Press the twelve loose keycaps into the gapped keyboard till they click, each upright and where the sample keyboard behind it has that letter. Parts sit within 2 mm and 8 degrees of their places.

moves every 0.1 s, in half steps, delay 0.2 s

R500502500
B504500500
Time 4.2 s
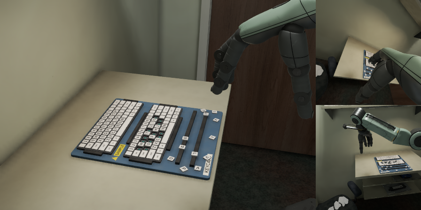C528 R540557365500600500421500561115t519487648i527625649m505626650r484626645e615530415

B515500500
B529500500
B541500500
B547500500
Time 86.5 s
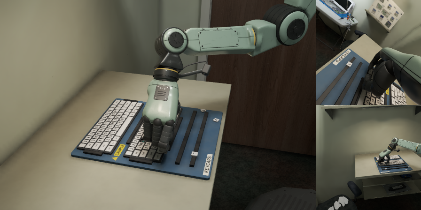C528 R509624426499600500476500403010t522536629i524577630m508553589r487549579e591563485

R546504491
R523504494499498498500
hold
hold
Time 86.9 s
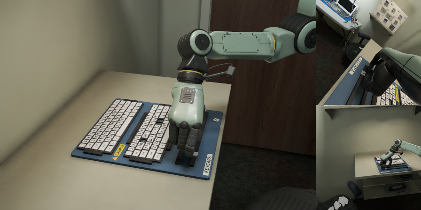C528 R523625423499600500477500403010t522536629i524577630m508553589r487549579e604570487

hold
R500502500
R504510499
R509520495501500497500
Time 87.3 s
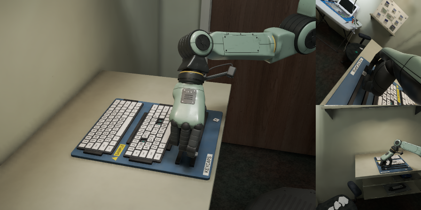C528 R523625423500600500478500402010t522536629i524577630m508553589r487549579e604570487

R507522496
R502514499t500502500i500499500
R500508500t500505500i500496500
R500506500
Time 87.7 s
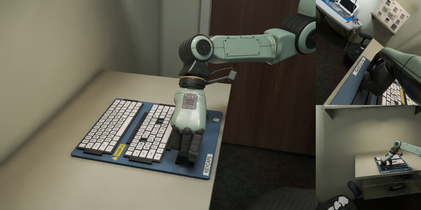C528 R524628423501600500478501402010t522536629i524577630m508553589r487549579e604570487

R500504500i500496500
Ri501495500
hold
Rt500502500i501495500
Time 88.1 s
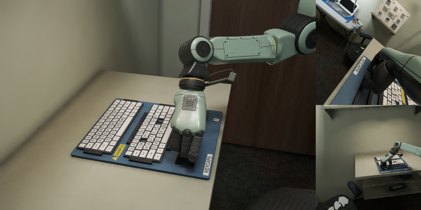C528 R524629423501600500478501402002t522541629i524572630m508553589r487549579e604570487

Rt500499500i500499500
Rt500502498i500498498m500500499r500500499
Rt500504497i500496497m500500496r500500496
R500496500t501506497
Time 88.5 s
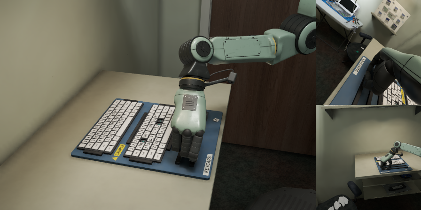C528 R524629423501600500478500402002t522540629i525570631m508553589r487549579e604570487

R501488502500504500500i501495498m500500496r500500496
R496484508500516500500m500500496r500500497
R494484515500532500500m500500496r500500497
R491492524501550502500m500500496r500501497
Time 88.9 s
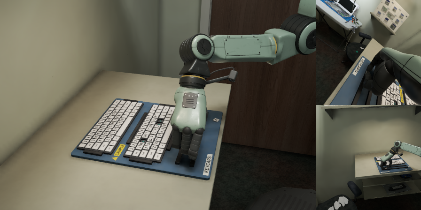C528 R524627423501600500475500403002t522540628i524570630m508553584r487549575e605570487

R487500532501564502500
R486502534500568500500m500500496r500501497
R487502532500566500500
R487502530501564502500m500501497r500501497
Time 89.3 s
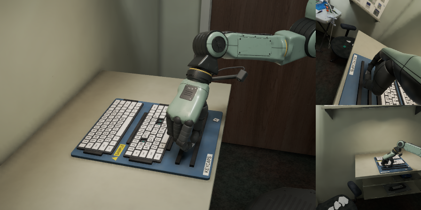C528 R522625429501600500439501421002t522540628i524570630m508553580r487550571e613574490

R487502530501564502500
R487502530501564502500
R487502530503564501500r500501499
R487504530502564499500
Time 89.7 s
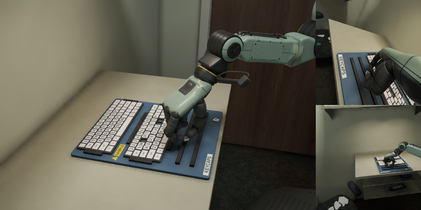C528 R519625436501600499409500460002t522540628i524570630m508554576r487551568e620576492

R487504530502564499500
R487504532503566501500
R485502532503570501500
R484502535502574499500
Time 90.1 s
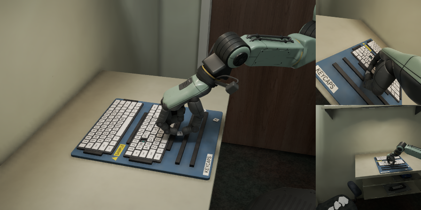C528 R516625442500600499400501508002t522540628i524570630m508554576r487552568e620575490

R483502537502578499500
R484502539502582499500
R482502540502586499500
R480502542503588497500
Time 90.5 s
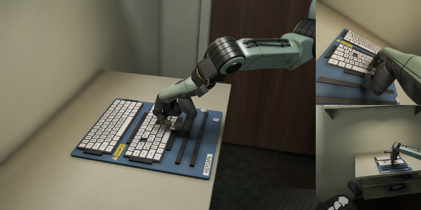C528 R512625450499600499421500561002t522540628i524570630m508554576r487552568e613573484

R482502542503588497500
R484500539501584497500
R485502537501576497500
R487506532501564497500
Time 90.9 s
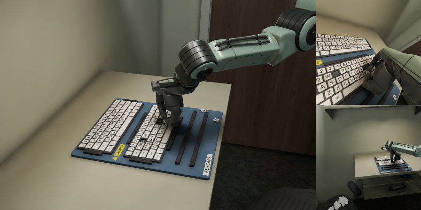C528 R508625459499600499475500597002t522540628i524570630m508554576r487552568e597564475

R488508527502554499500
R492514520502540499500
R495516510499526498500
R497512505
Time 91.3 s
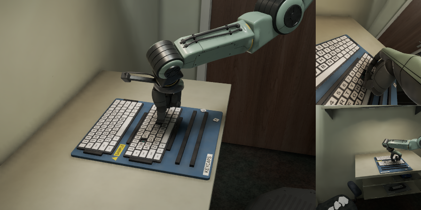C528 R505627466499600500521500598002t522540628i524570630m508554576r487552568e580551471

R499504503500502500500
hold
hold
R499504498
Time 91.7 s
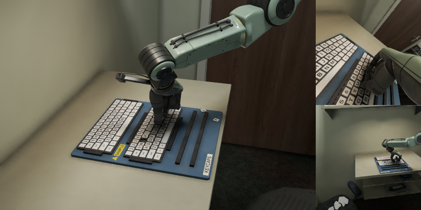C528 R505628467500600500529500596002t522540628i524570630m508554576r487552568e574545471

R497506497500498500500
R497506497
Rt501505498i501496498
Rt500502499i500499499
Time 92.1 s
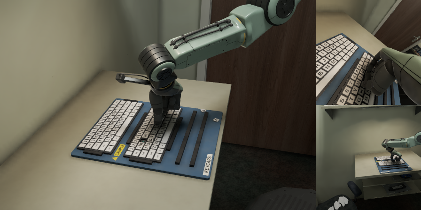C528 R505629466500600500528500596002t522540628i524570630m508554576r487552568e574544470

Rt500499500i500501500
hold
Rt500498500i500501500
Ri499503500m500499504r500498504
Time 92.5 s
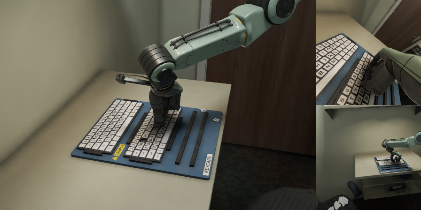C528 R505629466500600500528500596003t522540628i525570630m508554576r487552568e574544470

Rm500500507r500497507
Rt500501500m500500507r500497508
Rm499500507r500499507
Rm499499506r500500505
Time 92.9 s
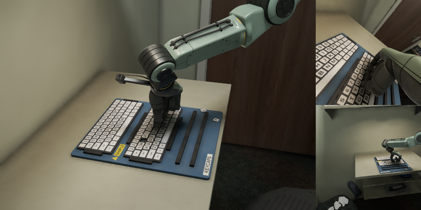C528 R505629466500600500528500596005t522539628i524573630m508553581r487549573e574544470

hold
Rr500500502
R500496500t500499500m500500502
R502490499t500498500i500502500
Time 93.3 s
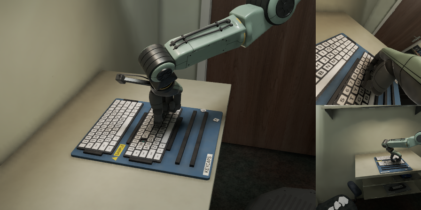C528 R505629466500600500528500596004t522540628i524574630m508552588r487548579e574544470

R513488502500494500500t500495500i500504500
R524488503502486499500t500496500
R535490503502482499500
R545494502502478499500
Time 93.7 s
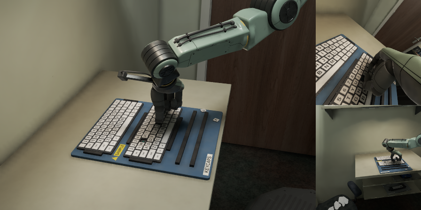C528 R507626467500600500525500597009t522537628i524576630m508552590r487548580e577548471

R554500503502472499500
R556504502504470501500
R558504504504470501500
R569504504504466499500
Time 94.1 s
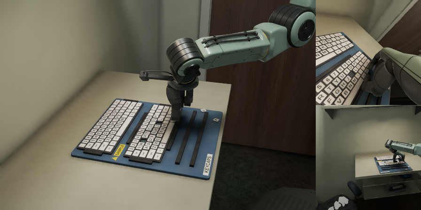C528 R517625467500600502506498600011t522535628i524577630m508552590r487548580e592561476

R578504506504460499500
R582504506504458501500
R586506505504456501500
R582510504503458501500
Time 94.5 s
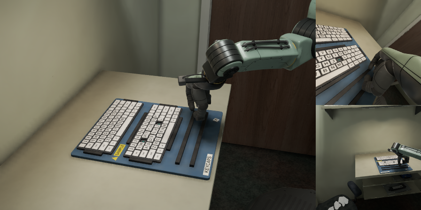C528 R532625468499600504479496598011t522535628i524578630m508552590r487548580e612572483

R558512504503472501500
R532512502502484499500
hold
R502506499
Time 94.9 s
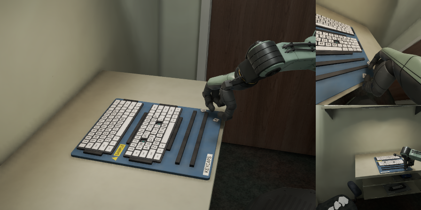C528 R547626469496600506454493589011t522535628i524578630m508552590r487548580e632578494

R500502500500500500500
hold
R500504500
R492514496
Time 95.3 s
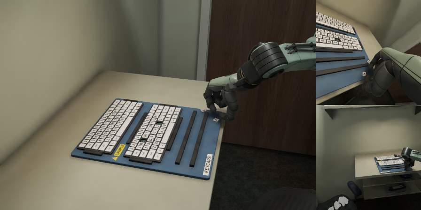C528 R548627469497600506453493588011t522535628i524578630m508552590r487548580e634578496

R489522493
R494520496
R499514498t500502500i500498500
R500508500t500505500i500495500
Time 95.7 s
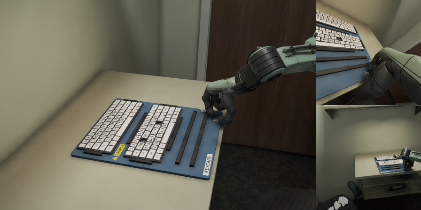C528 R546630468497600506453493588011t522535628i524578630m508552590r487548580e633578495

R500504500
Ri500495500
Ri501495500
Rt500501500i501495500
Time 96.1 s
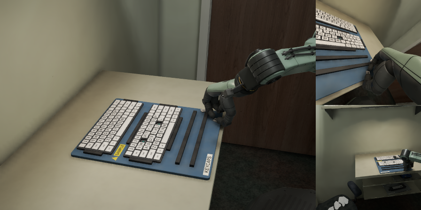C528 R546631468497600506453493588004t522539629i524573631m508552590r487548580e633578495

Rt500501500i501495500
Rt500499500i500499500
Rt500502498i500498498m500500499r500500499
R500504500t500504498i500496497m500500496r500500496
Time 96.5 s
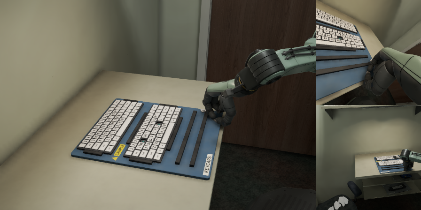C528 R546631468497600506453493588002t522540629i525569631m508552590r487548580e633578495

Rt501506497i501495497
R500500500t501505498m500500496r500500496
R500496500t501507498i501494498m500500496r500500497
R500490500r500500497
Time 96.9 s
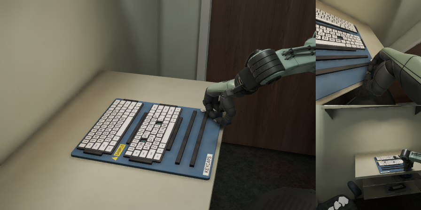C528 R546631468497600506453493588002t522540628i525569631m508552586r487548576e633578495

R500484500i501494497m500500496r500500497
R498480501500496500500m500500496r500501497
R489482499500482500500
R478488497499466498500m500500497r500501497
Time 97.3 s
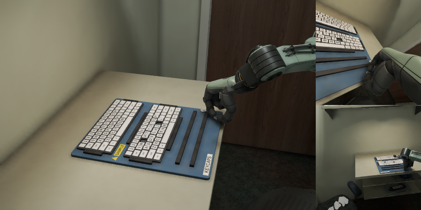C528 R546627468496600506452493587002t522540629i525569631m508552581r487549572e633578495

R463494496499444498500m500501497r500501497
R452500495497428499500
R452502495498428501500
R456502494498432501500m500501499r500502499
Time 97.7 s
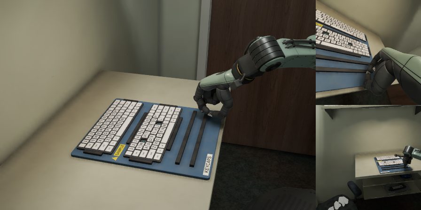C528 R540625467497600505426494567002t522540629i525569631m508553577r487550569e635579497

R460502492498436501500
R460500494498442501500
R463502496498444501500
R463502496498446501500
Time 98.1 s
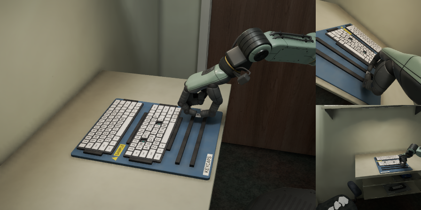C528 R530625466496600502403496523003t522540629i525569631m508554576r487552567e639579501

R463502496497448499500
R465502495497446499500
R464502493500446500500
R465502495500448500500
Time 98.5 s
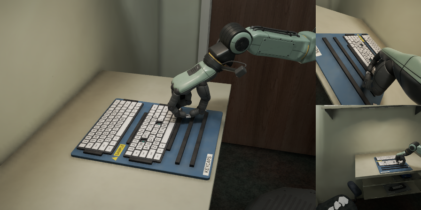C528 R522625465498600500402498482003t522540629i525569631m508554576r487552567e635579501

R463502496499448498500
R461502496499444498500
R460500494499440498500
R460502494501438497500
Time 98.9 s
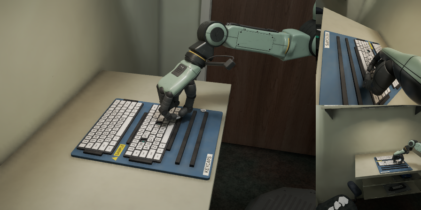C528 R514625463499600499417498444003t522540629i525569631m508554576r487552567e624577500

R458506495502440499500
R462510494500446500500
R475514496500462500500
R487514498500480500500
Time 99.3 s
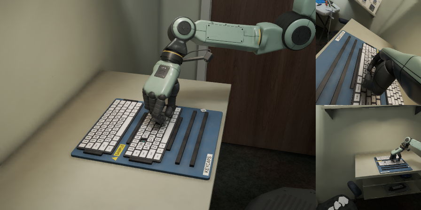C528 R505626462500600500451500413003t522540629i525569631m508554576r487552567e604571499

R498510501500492500500
hold
R500502500
hold
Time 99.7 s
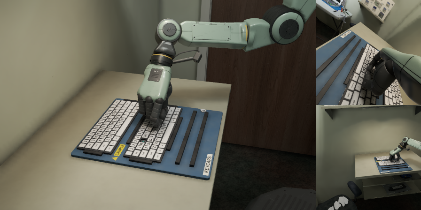C528 R503628461500600500464500407003t522540629i525569631m508554576r487552567e594567499

R500504500
R501506502
R501508502
hold
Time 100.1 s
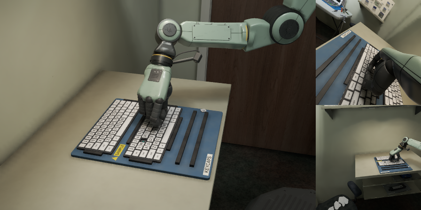C528 R503628461500600500464500407003t522540629i525569631m508554576r487552567e594567499

Rt500504498i500497499
Rt500501500i500499500
Rt500499500i500501500
hold
